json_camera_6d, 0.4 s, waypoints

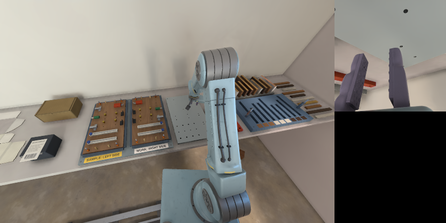R 179 -63 831, 8 42 91, -96 -21 18, 28. Base. Head 2 49. Camera 656, 0 -65 -76
{"arm": {"position": [0.179, -0.063, 0.831], "rotation": [-0.270, 0.884, -0.382, -0.959, -0.214, 0.184], "gripper": 0.028}, "base": [0.000, 0.000, 0.000], "head": [0.026, 0.863]}

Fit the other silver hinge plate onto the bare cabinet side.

{"arm": {"position": [0.287, -0.029, 0.829], "rotation": [-0.490, 0.820, -0.295, -0.857, -0.390, 0.337], "gripper": 0.028}, "base": [0.000, 0.000, 0.000], "head": [0.025, 0.862]}
